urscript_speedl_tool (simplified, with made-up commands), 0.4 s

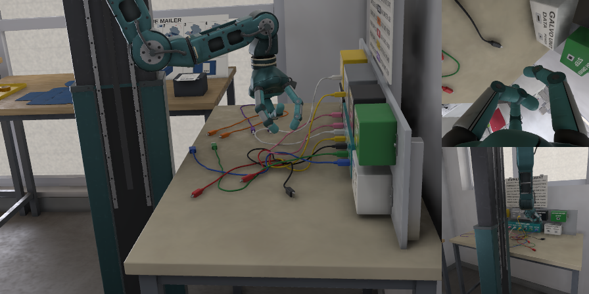R 111 397 1243, 19 77 -61, 23 -64 -73, 37, tips 0 29 107, 22 13 153, -22 13 153. Base. Camera 554, -2 33 94, 100 7 0

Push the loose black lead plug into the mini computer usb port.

speedl(in_tool([0.000, 0.001, 0.001, 0.00, 0.00, 0.00]), a=5)
rq_move(192)
set_thumb([0.000, 0.000, 0.000])
set_index([0.000, 0.000, 0.000])
set_middle([0.000, 0.000, 0.000])
set_base([0.041, 0.000, 0.035])
